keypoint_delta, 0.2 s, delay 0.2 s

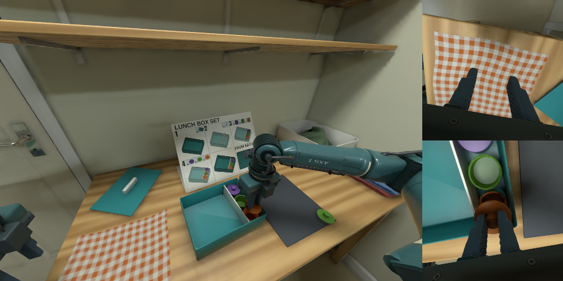R 137 400 296, 0 100 0, 91 0 42, 16. L -366 353 115, 0 100 1, -31 -1 95, 42. Base. Camera 501, 0 49 87, 100 0 0

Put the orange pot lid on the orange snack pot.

R500538501515500507486500494 L500500500
